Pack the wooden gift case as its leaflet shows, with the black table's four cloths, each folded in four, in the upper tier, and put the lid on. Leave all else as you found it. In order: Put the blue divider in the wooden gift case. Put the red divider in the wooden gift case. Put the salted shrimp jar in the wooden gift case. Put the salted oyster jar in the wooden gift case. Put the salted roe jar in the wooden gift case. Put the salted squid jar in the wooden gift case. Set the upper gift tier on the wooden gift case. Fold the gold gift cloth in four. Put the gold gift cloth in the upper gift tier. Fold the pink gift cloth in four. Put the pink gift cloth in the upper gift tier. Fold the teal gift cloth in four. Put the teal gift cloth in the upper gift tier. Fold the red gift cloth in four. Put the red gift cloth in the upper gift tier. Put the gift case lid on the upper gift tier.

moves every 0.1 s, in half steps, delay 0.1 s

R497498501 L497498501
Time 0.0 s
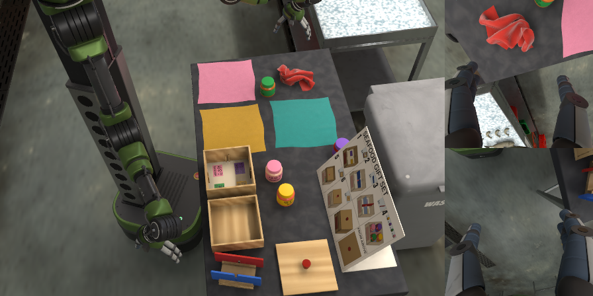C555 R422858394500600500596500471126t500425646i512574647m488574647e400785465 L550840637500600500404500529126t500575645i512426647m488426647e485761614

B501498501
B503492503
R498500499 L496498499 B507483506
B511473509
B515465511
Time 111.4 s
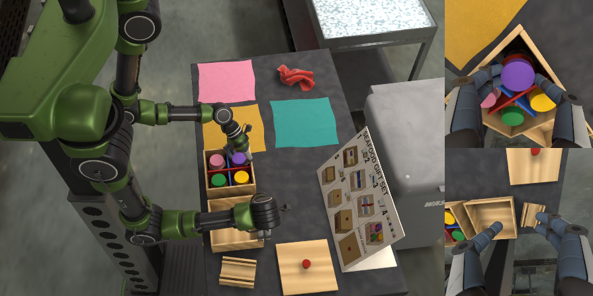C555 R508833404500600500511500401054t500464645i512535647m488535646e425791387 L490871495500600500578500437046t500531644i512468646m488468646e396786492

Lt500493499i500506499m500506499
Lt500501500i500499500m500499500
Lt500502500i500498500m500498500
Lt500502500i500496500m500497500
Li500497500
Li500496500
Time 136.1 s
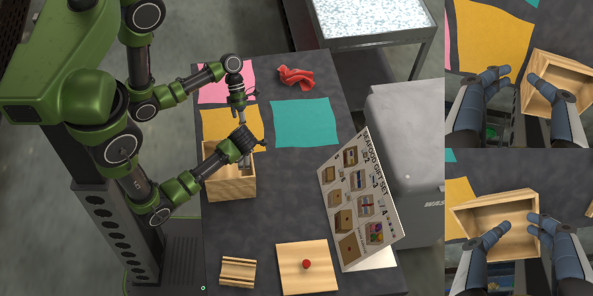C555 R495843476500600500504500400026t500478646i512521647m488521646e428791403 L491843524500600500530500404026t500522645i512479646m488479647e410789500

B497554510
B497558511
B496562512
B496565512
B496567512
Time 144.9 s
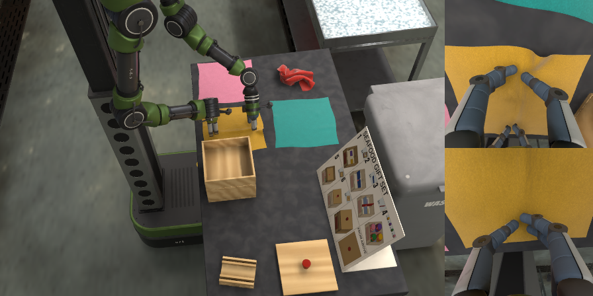C555 R462889546500600501510501401006t500492646i512510647m488520647e400788490 L504889549501600499510499401015t500512646i512490647m488471646e437787599

Ri500495500 Li500506500
Ri500495500 Lt500495498i500505498m500504499
Ri500494500m500501500 Lt500485493i500513494m500513497
Rt500504499i500496498m500496499 Lt500477487i500519489m500521494
Rt500514493i500488494m500488496 Lt500478487i500519490m500520494
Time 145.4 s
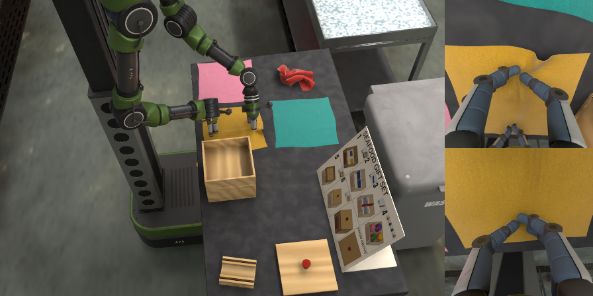C555 R462889545501600500510500400003t500492645i512505647m488520647e400788490 L504889549501600500511500401005t500508643i512495646m488475645e437787599

Rt500504500i500499499m500495500 Li500520490
Ri500501500m500497501 Lt500484491i500521489
Rt500501502m500499502 Lm500505499
Rt500503501m500497501
Rm500496500 Lt500484491i500522489
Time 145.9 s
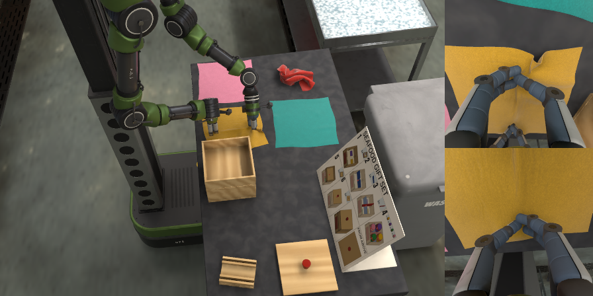C555 R462889545500600501510501400000t500496645i512504646m488513646e400788490 L504889549501600499510499401000t500500640i512495646m488491641e437787599

Ri500499500m500495500 Lm500505498
Ri500499500m500494500 Lt500483490i500523488m500506498
Rm500495500
Rm500494499 Li500524488
Rm500493499
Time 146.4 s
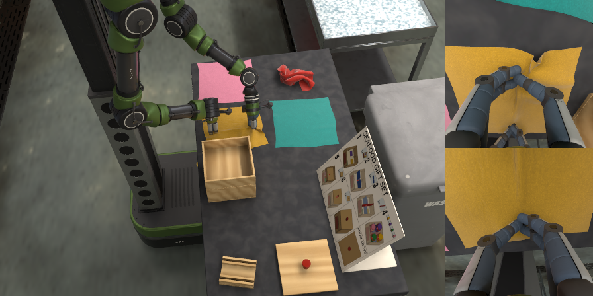C555 R462889545500600501510501400000t500497646i512506647m488508647e400788490 L504889549501600499510499401000t500500641i512495647m488491642e437787599

R498504499 L497504503t500482489i500524487m500506497
Rt500506497i500495498m500495498 Lm500507497
Rt500516491i500486494m500487494
Rt500525484i500479489m500480489 Li500524487
Rt500526481i500477487m500478487
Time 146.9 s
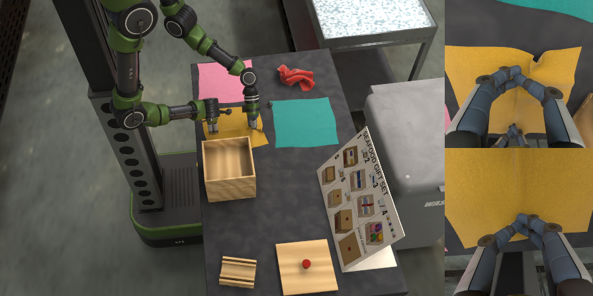C555 R462889545500600501510500401000t500499645i512505647m488505647e400788490 L504889548501600499510499401000t500500641i512495647m488492642e437787599

Rt500524483
Rm500480489
Rt500521486i500481489
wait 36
Rt500518488i500484491m500484492 L497502503t500484491i500522489m500504499
R498498499t500494502i500506502m500507502 Lt500507504i500499500m500486506
Rt500453508i500537506m500537506 Lt500541509i500468505m500458508
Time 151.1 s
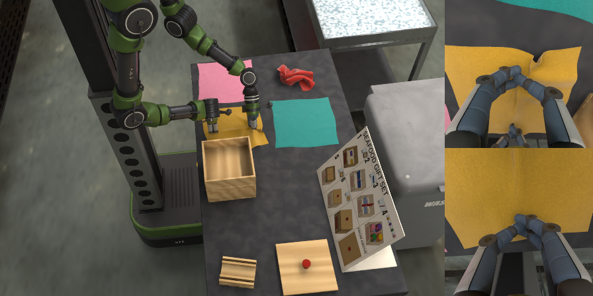C555 R462889545500600501510501400000t500503643i512501645m488502645e401788490 L504889548501600499510499401000t500499641i512495647m488492642e437787600

R498498499t500438504i500556503m500556503 Lt500560506i500439499m500448504
Rt500444502i500565498m500558501 Lt500558500i500435497m500457500
Rt500450493i500558491m500553493 Lt500547493i500442491m500458493
Rt500475494i500544487m500549487 L496508505t500522495i500451487m500481496
Rt500491497i500512495m500541484 Lt500506498i500473490m500494498
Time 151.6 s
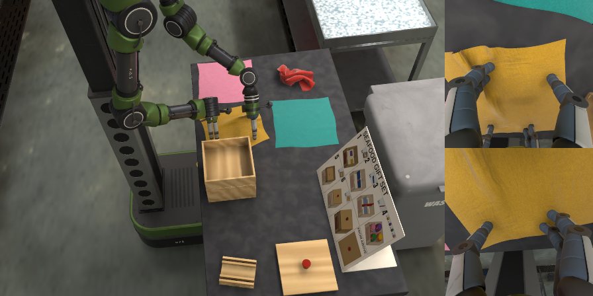C555 R462888545501600500510500400101t500440648i512564648m488551650e400788490 L504889549501600500510500401106t500563647i512442648m488438648e437787599

Rt500501500i500493502m500508496 Lt500498501i500502501m500503501
Rt500503501i500487505m500488505 Lt500497501i500514506m500504501
Ri500490504m500482508 Li500515506
Rm500483507
Rm500482507
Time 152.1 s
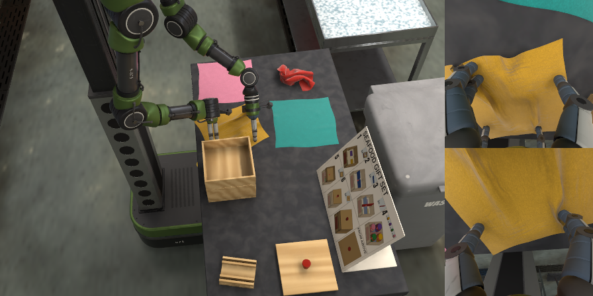C555 R462889545500600500510500400126t500431645i512570646m488580641e400788490 L504889549501600500510500401121t500569645i512429645m488432646e437787600

Rm500489504 Li500502501
R499500502m500498501
hold
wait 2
Rm500501500
hold
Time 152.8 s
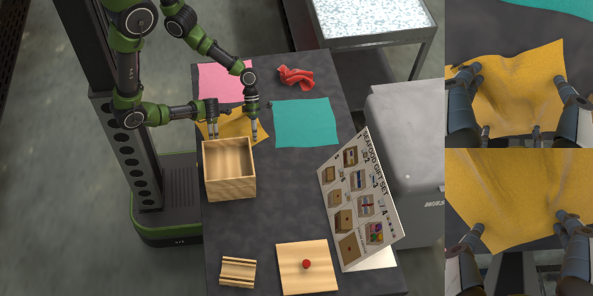C555 R462889545500600500510500400118t500432645i512567647m488566647e400788490 L504889549501600500510500401119t500569645i512432646m488433646e437787600

R497496501 L497496501
R497492501 L497492501
R497486501 L497486501
R498480499 L498480499
R498476499 L498476499
R498478499 L497476501
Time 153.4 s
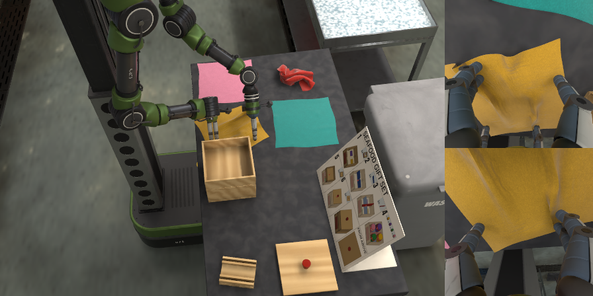C555 R462887545500600501510500400119t500432645i512567647m488567647e400788489 L504887549501600500510499401119t500569645i512433647m488433646e436787600

R499482502 L497480501
R499488502 L499486502
R499492502
hold
hold
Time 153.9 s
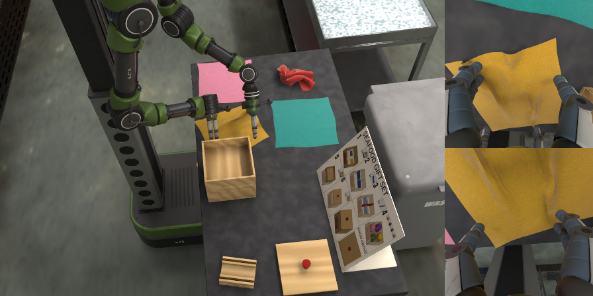C555 R462884545500600501510501400119t500432645i512567647m488567647e398787488 L504884549501600499510499401119t500569645i512433647m488433646e434788601

Rt500501500i500499500 Lt500499500m500502500
R499500497500498500500t500510500i500491500m500491500 L496500505500498500500t500490500i500509500m500510500
R500500494500494500500t500513500i500488500m500489500 L494500511500494500500t500488500i500512500m500513500
R503502486498488499500t500512500i500488500m500489500 L491502524500488500500t500488500i500511500m500513500
R504504482498482499500t500505500i500495500m500490500 L487502536502482501500t500494500i500510500m500506500
R506506477498478499500t500505500i500495500m500496500 L485504546502478501500t500495500i500505500m500505500
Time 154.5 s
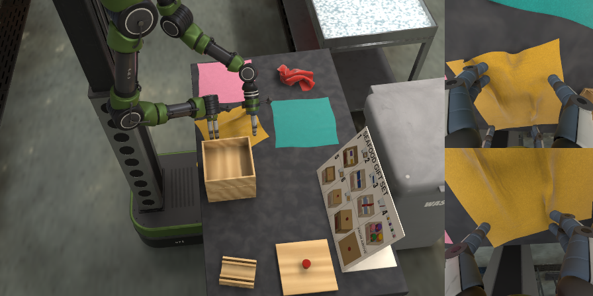C555 R462884544500600501513500401096t500444645i512556647m488557647e398787489 L504884550500600500513500401096t500557645i512444647m488445646e432789602

R507506475500476500500i500495500m500496500 L483504551502476501500t500499500i500499500m500501500
R508504471497474501500t500504500i500497500 L483506553500476500500t500492500i500504500m500507500
R508504471497474501500t500513500i500490500m500490500 L483506551500476500500t500497500i500502500m500502500
R507506475497478501500t500504500i500497500m500498500 L485506546502478501500t500492500i500507500m500507500
R506510479498482499500t500498500i500501500 L485508539502480501500t500501500i500501500m500498500
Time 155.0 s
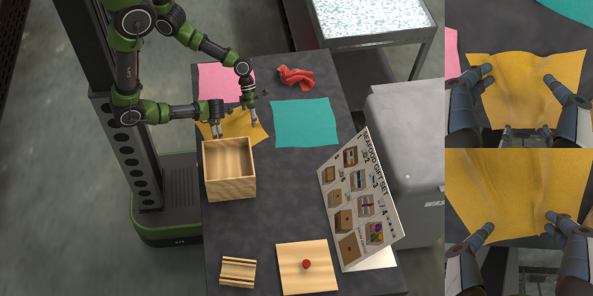C555 R464885538500600500530500405081t500451646i512550647m488550647e399788493 L501885561500600500530500405082t500550645i512450647m488452646e425790607

R503512486498488499500 L490510526m500498500
R501514492498492499500 L492514516500492500500i500498500
R499512497t500498500i500501500 L495512507
R499508497500498500500 L497508503
R498504499
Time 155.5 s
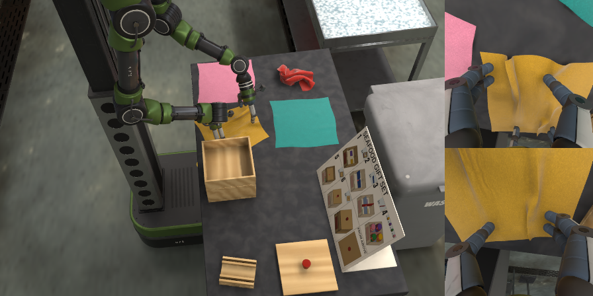C555 R465887535500600499539499408083t500450646i512550647m488549647e401789495 L499887566499600501539501408082t500550646i512451647m488451646e421791609

L500500500
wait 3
L498500499
R500500500 L498502499
R500502500 L498504499501500498500
R499504502
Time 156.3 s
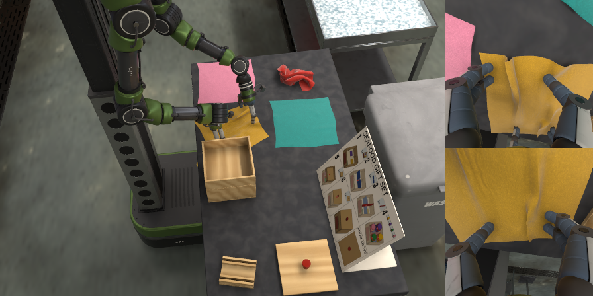C555 R465888535500600499539499408084t500449646i512550647m488549647e401789496 L499888567499600501539501408083t500551646i512450647m488450646e422791609

R499504502501502498500 L497504501
hold
R498502499
hold
hold
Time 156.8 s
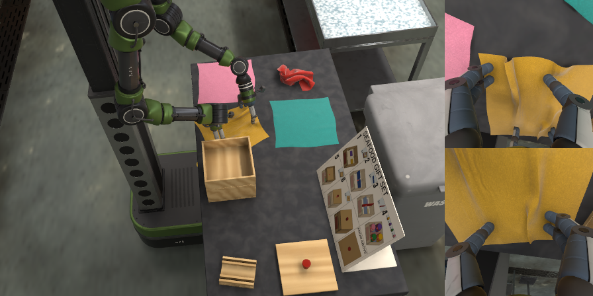C555 R465889535501600499538499408084t500449646i512550647m488549647e401789496 L499889567500600501539501408083t500551646i512450647m488450646e422791609

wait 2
R497500503t500495500i500504500m500506500 L501500496t500504500i500495500m500496500
R495500507t500493500i500506500m500508500 L502502494t500507500i500492499m500494500
R495502509t500492500m500509499 L503502492t500506500i500491499
R495500509t500494500m500504500 L500500494i500493499
Rm500501500 L500500496t500504500i500498500m500498500
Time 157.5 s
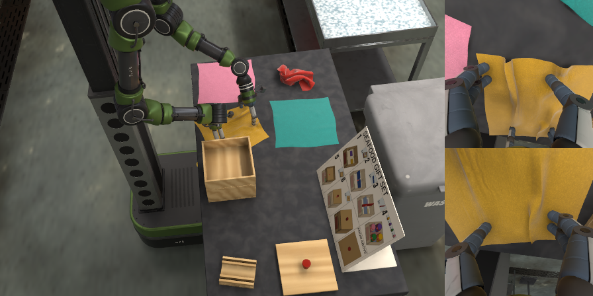C555 R465889536501600499538499408095t500444646i512555647m488556647e402789495 L500889566500600501539501408092t500554646i512444646m488446646e423791608

Rt500497499m500499500 Li500501500m500498500
Li500502501
Rm500499500 L498500499
Rt500501500i500499500 Lt500502499
Rt500504501i500497500m500497500 L498500499502500501500t500507499i500496500m500495500
R497500503t500503501i500499500m500499500 L500500496t500509499i500494500m500492500
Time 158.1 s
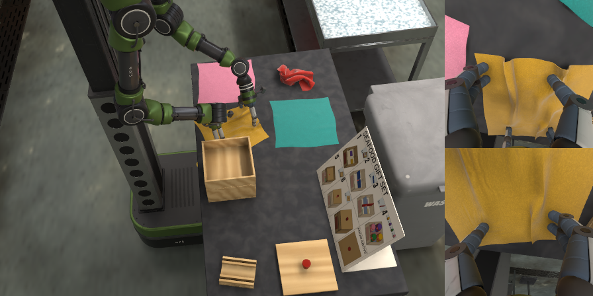C555 R464889537501600499538499408099t500440645i512555647m488556647e402789495 L500889565500600501539501408097t500558645i512443647m488444646e423791608

R495500507t500498500i500504500m500503500 L500500494t500505500i500494500m500492500
R495500509t500495500i500508500m500507500 L503500492i500497500m500497500
R495500507 L502500494i500500499m500501500
R496500505t500495500 Li500501500
hold
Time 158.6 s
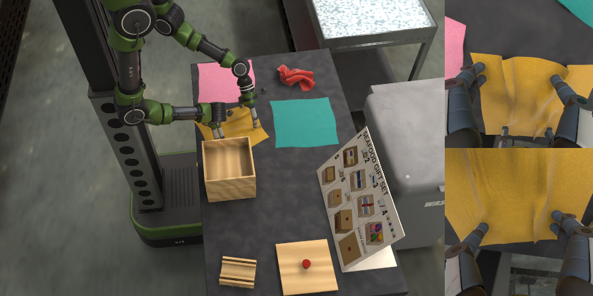C555 R464889538501600499538499408106t500438646i512561647m488561647e402789495 L500889564500600501539501408108t500563645i512438646m488437647e424790608

Rt500497500
hold
Rt500498499
Rt500493499i500505500m500505500 L499500497t500506500i500496500m500496500
R497500503t500491499i500506500m500506500 L500500496t500509500i500494500m500494500
R495500507t500492499i500505500 L503500492t500509500
R495500509 L503500492t500507499
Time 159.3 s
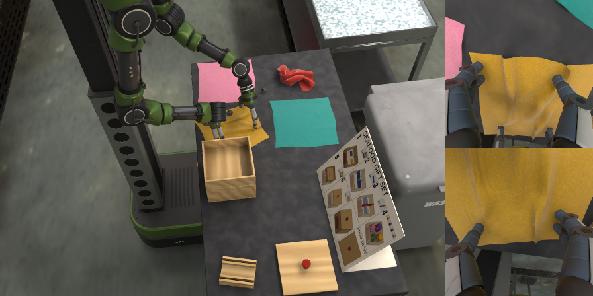C555 R464889538501600499538499408121t500429645i512567647m488567647e402789494 L501889564500600501539501408118t500568646i512433647m488433647e424790607

Rt500502501 L503500492
Rt500503501
R499498502t500504501 Lt500501499
Lt500500499
Rt500503501 L498500499t500499500
hold
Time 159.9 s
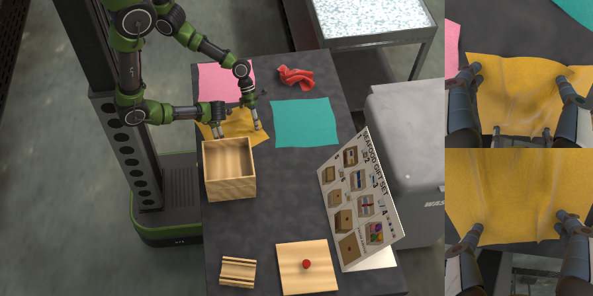C555 R463889540501600499538499408121t500430645i512568647m488568647e402789494 L501889563500600501539501408123t500572645i512432647m488432647e425790607

Rt500505500i500496500m500496500 Lt500498500
Ri500495500m500495500 Lt500498500
Rt500504500i500495500m500495500 Lt500497500
Rt500501500i500499500m500499500
Rt500509501i500494501m500494501 Lt500498501
R497500501t500503500i500498500m500498500 Lt500498501
Rt500508501i500494501m500494501
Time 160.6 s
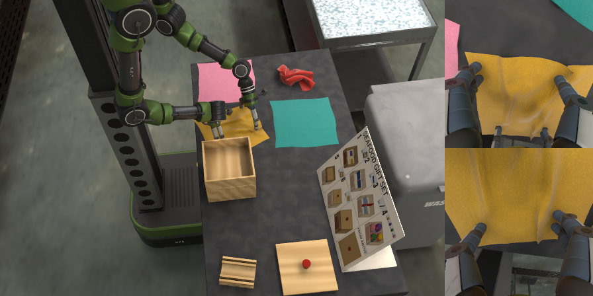C555 R463889540501600499538499408111t500435646i512563647m488563647e402789494 L501889562500600501539501408120t500570645i512432647m488432647e425790607

Rt500513501i500490501m500490501
Rt500511502i500492501m500492501
Rt500506500i500495500m500495500
hold
Rt500500499i500500499 Lt500498501
